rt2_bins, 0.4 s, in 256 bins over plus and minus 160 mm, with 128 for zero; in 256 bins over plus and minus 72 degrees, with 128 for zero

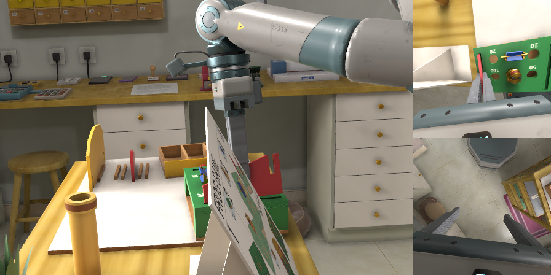R 600 -36 249, 0 0 -100, 0 100 0, 128. L 200 661 95, -17 11 -98, 65 -74 -19, 5. Base. Camera -269 1406 406, 56 -78 -26, -82 -57 -4

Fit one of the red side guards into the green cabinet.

0 128 128 128 128 128 128 0 129 128 126 128 128 128 255 128 128 128
